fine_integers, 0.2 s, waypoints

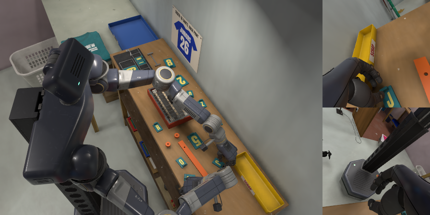R 448 -224 82, 0 0 -100, -98 20 0, 17, tips 15 31 124, 23 63 125, 6 63 126, -10 40 66, -21 39 59. L 642 -61 45, 0 0 -100, -71 71 0, 16, tips 15 -31 125, 24 -62 125, 7 -62 125, -10 -40 66, -22 -39 60. Base. Camera 282 -595 1243, 6 60 -80, 100 -10 0
44839,-22367,8182,-19874,24324,22,1697,1507,3060,12391,2327,6263,12498,610,6251,12575,-1030,4037,6569,-2115,3949,5922,64225,-6052,4530,12042,-29006,-21,1554,1496,-3145,12464,2379,-6198,12494,659,-6199,12492,-973,-3988,6583,-2161,-3888,5965,0,0,0

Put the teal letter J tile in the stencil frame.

44901,-22326,8213,-19853,24347,14,1678,1502,3051,12410,2325,6268,12497,607,6285,12572,-1036,4036,6520,-2149,3945,5856,64184,-6003,4535,12034,-29010,-25,1548,1507,-3210,12471,2384,-6222,12498,657,-6119,12481,-977,-3979,6579,-2121,-3899,5902,-2,6,-2
